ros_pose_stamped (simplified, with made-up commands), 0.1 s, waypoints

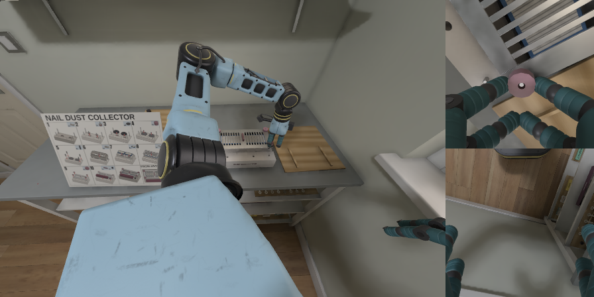R 411 -22 275, 0 0 -100, 0 100 0, 112, tips 19 -66 131, 19 66 131, -19 66 131, -19 -66 131. L 429 430 102, 5 -6 -100, 71 70 0, 19, tips 19 19 130, 19 -16 131, -19 -6 127, -19 6 127. Base. Head 72 49. Camera 77 76 578, 20 63 -75, 95 -30 0
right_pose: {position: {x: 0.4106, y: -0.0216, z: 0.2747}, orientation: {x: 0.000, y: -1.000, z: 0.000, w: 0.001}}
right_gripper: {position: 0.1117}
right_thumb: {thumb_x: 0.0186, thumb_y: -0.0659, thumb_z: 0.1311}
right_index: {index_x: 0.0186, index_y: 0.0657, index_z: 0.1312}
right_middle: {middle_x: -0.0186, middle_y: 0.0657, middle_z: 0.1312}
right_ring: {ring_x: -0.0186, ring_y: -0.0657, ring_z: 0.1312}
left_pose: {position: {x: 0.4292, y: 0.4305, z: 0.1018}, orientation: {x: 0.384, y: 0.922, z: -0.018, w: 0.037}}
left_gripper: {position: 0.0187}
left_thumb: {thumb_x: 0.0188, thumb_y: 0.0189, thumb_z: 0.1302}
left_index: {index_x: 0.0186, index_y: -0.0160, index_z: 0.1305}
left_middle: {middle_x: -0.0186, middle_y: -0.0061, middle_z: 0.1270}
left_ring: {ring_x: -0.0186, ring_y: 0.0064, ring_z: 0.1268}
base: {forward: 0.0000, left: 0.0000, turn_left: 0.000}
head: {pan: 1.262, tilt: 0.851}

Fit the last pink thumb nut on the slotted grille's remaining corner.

right_pose: {position: {x: 0.4106, y: -0.0211, z: 0.2747}, orientation: {x: 0.000, y: -1.000, z: 0.000, w: 0.000}}
left_pose: {position: {x: 0.4203, y: 0.4254, z: 0.1008}, orientation: {x: 0.620, y: 0.783, z: -0.028, w: 0.033}}
left_gripper: {position: 0.0048}
left_thumb: {thumb_x: 0.0188, thumb_y: 0.0144, thumb_z: 0.1292}
left_index: {index_x: 0.0186, index_y: -0.0080, index_z: 0.1280}
left_middle: {middle_x: -0.0186, middle_y: -0.0036, middle_z: 0.1265}
left_ring: {ring_x: -0.0186, ring_y: 0.0044, ring_z: 0.1263}
base: {forward: -0.0001, left: -0.0001, turn_left: 0.000}
